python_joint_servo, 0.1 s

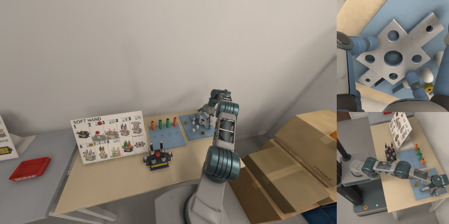R joints 38 -8 65 47 -31 72 -93, 661 -282 36, 0 19 -98, -4 98 19, 72, tips 0 -44 156, 111 0 148, 0 47 157, -111 0 148. Torso joints 588. Base. Camera 21 149 748, 74 -13 -66, -17 -99 0
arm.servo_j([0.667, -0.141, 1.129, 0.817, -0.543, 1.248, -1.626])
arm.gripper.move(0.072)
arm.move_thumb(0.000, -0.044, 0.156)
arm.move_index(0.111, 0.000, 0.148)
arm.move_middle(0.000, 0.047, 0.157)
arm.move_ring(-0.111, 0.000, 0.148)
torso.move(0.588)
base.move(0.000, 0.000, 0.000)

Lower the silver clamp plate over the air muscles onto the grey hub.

arm.servo_j([0.665, -0.145, 1.142, 0.811, -0.530, 1.248, -1.634])
arm.gripper.move(0.057)
arm.move_thumb(0.000, -0.013, 0.143)
arm.move_index(0.104, 0.000, 0.152)
arm.move_middle(0.000, -0.001, 0.134)
arm.move_ring(-0.104, 0.000, 0.153)
